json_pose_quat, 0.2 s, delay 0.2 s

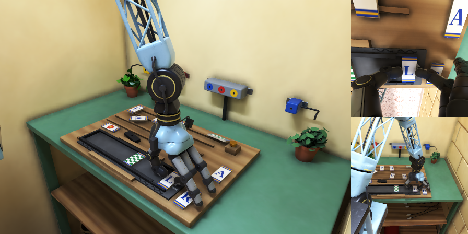R 533 -228 855, 0 -7 -100, 29 -96 6, 28, tips 0 -28 158, 30 112 166, 0 23 161, -30 113 166. Camera 231 -704 1330, 49 75 -45, 84 -55 1
{"arm": {"position": [0.533, -0.228, 0.855], "rotation": [0.032, 0.989, 0.145, -0.006], "gripper": 0.028, "thumb": [0.000, -0.028, 0.158], "index": [0.030, 0.112, 0.166], "middle": [0.000, 0.023, 0.161], "ring": [-0.030, 0.113, 0.166]}}

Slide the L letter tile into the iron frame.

{"arm": {"position": [0.527, -0.212, 0.853], "rotation": [0.029, 0.989, 0.146, 0.003], "gripper": 0.035, "thumb": [0.000, -0.030, 0.158], "index": [0.030, 0.122, 0.159], "middle": [0.000, 0.028, 0.161], "ring": [-0.030, 0.123, 0.158]}}
